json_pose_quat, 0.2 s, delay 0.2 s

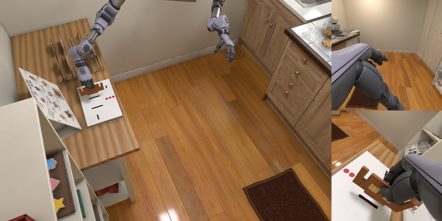R 526 -479 121, 12 6 -99, 83 54 13, 2, tips 15 41 122, 21 58 125, 5 57 124, -12 43 55, -28 40 51. L 297 301 244, 63 -29 -72, -63 -74 -25, 96, tips 15 12 123, 26 -105 124, 5 -106 125, -16 -106 122, -40 -102 103. Base. Camera 1584 131 1425, -58 -8 -81, -12 99 -1
{"right": {"position": [0.526, -0.479, 0.121], "rotation": [0.039, 0.479, 0.875, 0.055], "gripper": 0.002, "thumb": [0.015, 0.041, 0.122], "index": [0.021, 0.058, 0.125], "middle": [0.005, 0.057, 0.124], "ring": [-0.012, 0.043, 0.055], "little": [-0.028, 0.040, 0.051]}, "left": {"position": [0.297, 0.301, 0.244], "rotation": [0.009, 0.854, -0.363, 0.372], "gripper": 0.096, "thumb": [0.015, 0.012, 0.123], "index": [0.026, -0.105, 0.124], "middle": [0.005, -0.106, 0.125], "ring": [-0.016, -0.106, 0.122], "little": [-0.040, -0.102, 0.103]}, "base": [0.000, 0.000, 0.000]}

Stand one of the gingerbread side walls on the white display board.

{"right": {"position": [0.526, -0.478, 0.091], "rotation": [0.041, 0.479, 0.875, 0.054], "gripper": 0.000, "thumb": [0.017, 0.057, 0.115], "index": [0.021, 0.049, 0.122], "middle": [0.005, 0.049, 0.120]}, "left": {"position": [0.297, 0.300, 0.244], "rotation": [0.010, 0.854, -0.364, 0.372]}}
